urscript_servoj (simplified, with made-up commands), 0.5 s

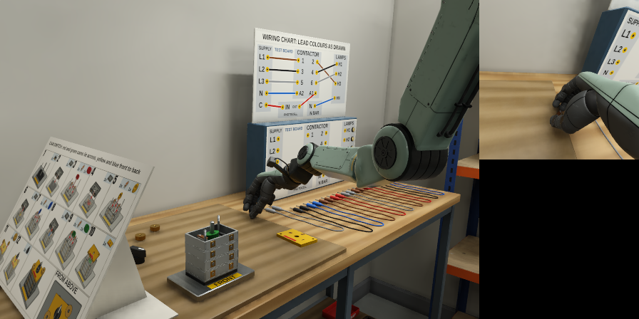R joints 4 19 65 30 -38 -5, 747 59 36, 19 43 -89, 98 -14 14, 20, tips 20 37 149, 30 74 150, 9 76 150, -13 49 78. Torso joints 796. Base. Camera -262 517 399, 91 -37 -19, -38 -93 2
servoj([0.0773, 0.3329, 1.1269, 0.5221, -0.6717, -0.0838])
rq_move(211)
set_thumb([0.020, 0.037, 0.149])
set_index([0.030, 0.074, 0.150])
set_middle([0.009, 0.076, 0.150])
set_ring([-0.013, 0.049, 0.078])
set_torso([0.796])
set_base([0.000, 0.000, 0.0000])

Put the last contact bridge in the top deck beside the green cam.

servoj([0.0779, 0.3191, 1.2091, 0.4835, -0.7319, -0.0335])
rq_move(219)
set_thumb([0.020, 0.038, 0.149])
set_index([0.031, 0.073, 0.149])
set_middle([0.009, 0.075, 0.149])
set_ring([-0.013, 0.049, 0.076])
set_base([0.000, 0.000, -0.0003])
